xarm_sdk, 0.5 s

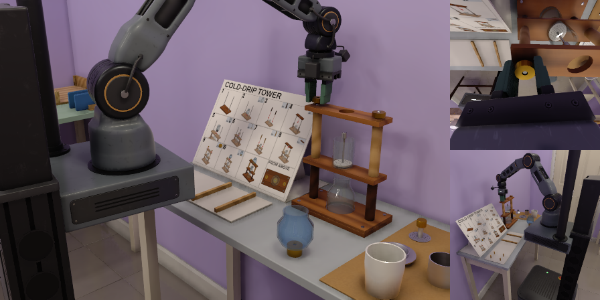R 558 -70 297, 0 0 -100, 36 -93 0, 29. Base. Camera -277 -985 588, 49 81 -33, 85 -52 -2
arm.set_servo_cartesian([558.3, -69.8, 297.1, -180.0, 0.3, 21.3])
arm.set_gripper_position(262)
base.move(0.0, 0.0, 0.0)

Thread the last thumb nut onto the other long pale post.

arm.set_servo_cartesian([557.5, -68.9, 296.9, -179.9, 0.3, -34.9])
arm.set_gripper_position(10)
